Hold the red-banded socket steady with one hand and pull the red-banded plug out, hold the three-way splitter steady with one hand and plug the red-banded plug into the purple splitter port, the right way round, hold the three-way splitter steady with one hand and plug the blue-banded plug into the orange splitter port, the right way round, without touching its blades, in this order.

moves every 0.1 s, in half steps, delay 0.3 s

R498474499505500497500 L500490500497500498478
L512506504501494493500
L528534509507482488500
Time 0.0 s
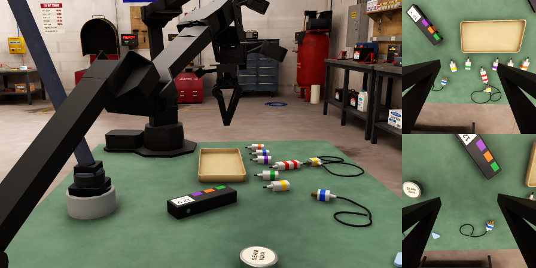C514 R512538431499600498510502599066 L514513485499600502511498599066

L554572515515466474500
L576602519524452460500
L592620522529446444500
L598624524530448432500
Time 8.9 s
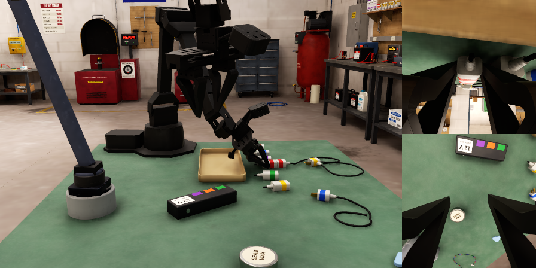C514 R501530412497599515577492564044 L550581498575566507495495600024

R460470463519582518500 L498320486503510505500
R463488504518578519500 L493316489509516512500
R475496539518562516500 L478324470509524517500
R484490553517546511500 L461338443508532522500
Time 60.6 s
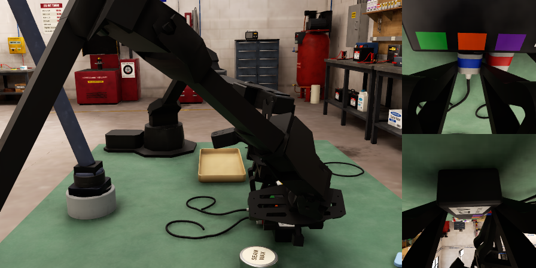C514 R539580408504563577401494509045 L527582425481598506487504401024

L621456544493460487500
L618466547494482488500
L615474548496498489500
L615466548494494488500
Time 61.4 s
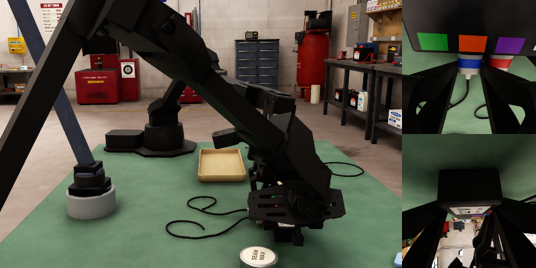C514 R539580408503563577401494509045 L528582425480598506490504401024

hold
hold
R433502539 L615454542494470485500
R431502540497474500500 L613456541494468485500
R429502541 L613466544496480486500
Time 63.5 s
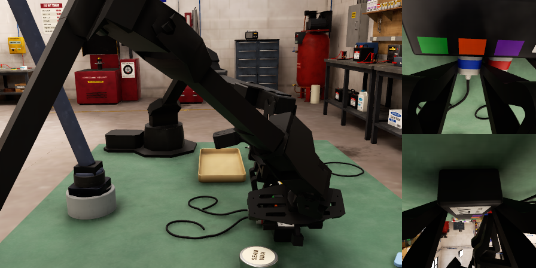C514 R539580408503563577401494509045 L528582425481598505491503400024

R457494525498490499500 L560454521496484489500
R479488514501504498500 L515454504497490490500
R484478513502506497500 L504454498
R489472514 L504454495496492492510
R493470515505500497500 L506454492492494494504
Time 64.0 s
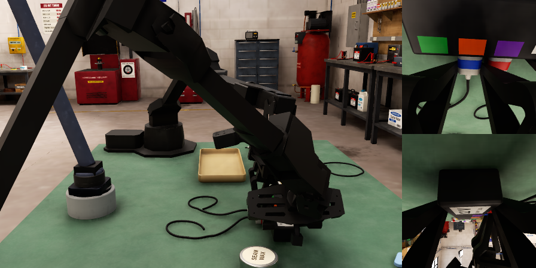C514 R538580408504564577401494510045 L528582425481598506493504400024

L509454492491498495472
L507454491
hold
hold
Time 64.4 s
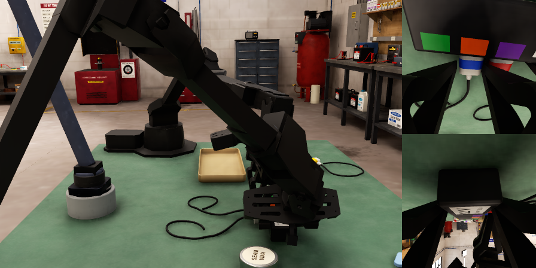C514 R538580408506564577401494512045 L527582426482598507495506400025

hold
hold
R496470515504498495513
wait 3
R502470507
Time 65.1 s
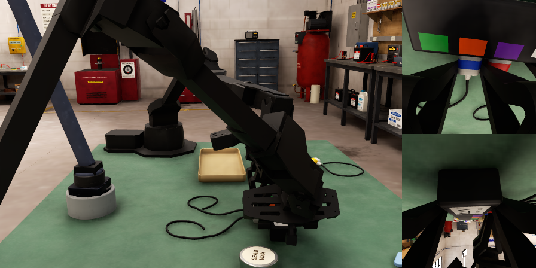C514 R537580409506563577401494512054 L527582426482598507495507400024

hold
L506452492491500495510
L497444490491500495504
R505466504 L487434490
R512448497505496494500 L484416488490502497500
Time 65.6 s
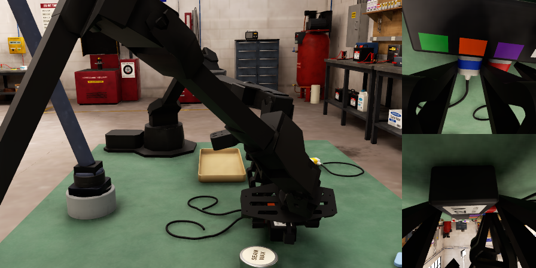C514 R537580409505563577401494512058 L527582426482598507495506400024

R519424489506494492500 L480404487490502497516
R516396480 L476396491
R512374471506500492508 L474388497491500495500
R509362469506504492500 L468370505
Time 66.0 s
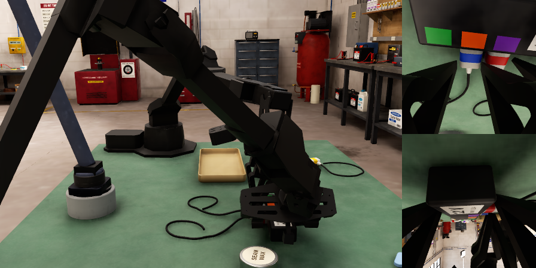C514 R536580409503564577401493510058 L526579426482598507495506400028

R508362473506504489500 L463360512492500497522
R509380476 L461364517
R509400479 L463382522
R508424486 L472412516
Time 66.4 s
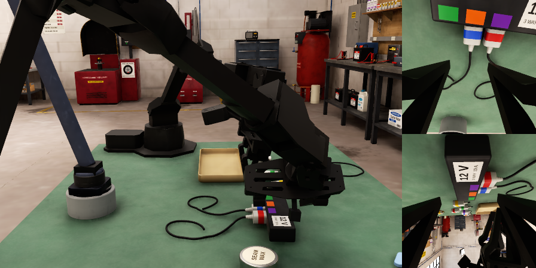C514 R537564405504563578401493510066 L522566428482598507496506400053

hold
L489454501
hold
hold
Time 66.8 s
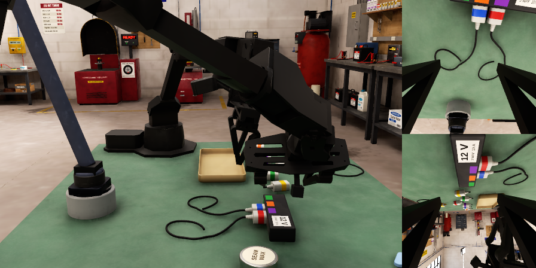C514 R536556402504563578401494510066 L518556431482598507495506400066

hold
hold
hold
hold
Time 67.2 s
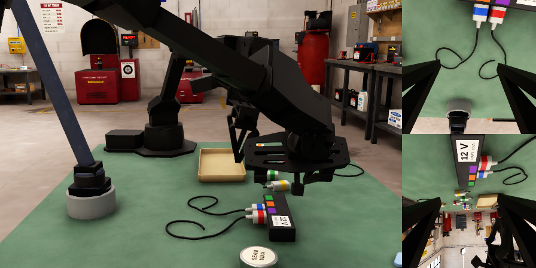C514 R536556402504563578401494510066 L518556431482598507495507400066

hold
hold
hold
hold
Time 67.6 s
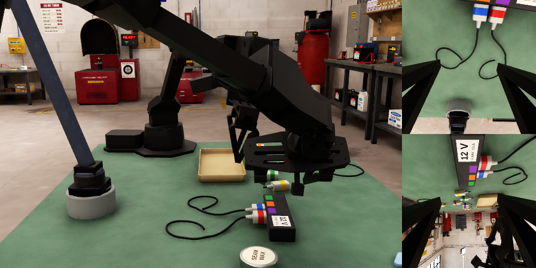C514 R536556402504563578401494510066 L518556431482598507495507400066

hold
hold
hold
hold
hold
hold
hold
hold
hold
hold
hold
hold
hold
hold
hold
hold
hold
hold
hold
hold
hold
hold
hold
hold
hold
hold
hold
hold
hold
hold
R510462500
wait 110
done
